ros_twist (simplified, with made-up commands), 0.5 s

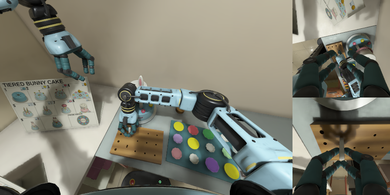R 330 87 88, -36 7 -93, -19 -98 0, 6, tips 19 -10 131, 19 13 131, -19 5 131, -19 -7 130. L 443 233 362, -9 -16 -98, 89 -46 0, 29, tips 19 23 131, 19 -22 131, -19 -22 131, -19 23 131. Base. Camera 132 1 579, 66 -1 -75, -1 -100 0

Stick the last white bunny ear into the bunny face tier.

right_twist: {linear: {x: 0.040, y: -0.003, z: 0.187}, angular: {x: -0.07, y: -0.06, z: -0.34}}
right_gripper: {position: 0.000}
right_thumb: {thumb_x: 0.000, thumb_y: 0.012, thumb_z: -0.008}
right_index: {index_x: 0.000, index_y: -0.020, index_z: -0.013}
right_middle: {middle_x: 0.000, middle_y: -0.018, middle_z: -0.013}
right_ring: {ring_x: 0.000, ring_y: 0.019, ring_z: -0.012}
left_twist: {linear: {x: 0.000, y: 0.000, z: 0.000}, angular: {x: 0.00, y: 0.00, z: 0.00}}
left_gripper: {position: 0.029}
left_thumb: {thumb_x: 0.000, thumb_y: 0.000, thumb_z: 0.000}
left_index: {index_x: 0.000, index_y: 0.000, index_z: 0.000}
left_middle: {middle_x: 0.000, middle_y: 0.000, middle_z: 0.000}
left_ring: {ring_x: 0.000, ring_y: 0.000, ring_z: 0.000}
cmd_vel: {linear: {x: 0.000, y: 0.000}, angular: {z: 0.000}}
